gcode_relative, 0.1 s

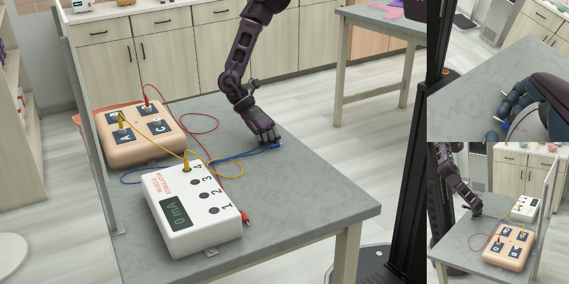R 313 -292 -2, -26 0 -97, -9 100 2, 12, tips 15 23 91, 15 57 92, 5 37 63, -8 34 55, -17 33 50. Base. Camera 879 560 582, -36 -79 -49, -89 46 -9

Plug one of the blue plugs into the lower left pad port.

G91 G1 X2.9 Y1.2 Z0.8 A-0.3 B0.7 C0.1 S11.5
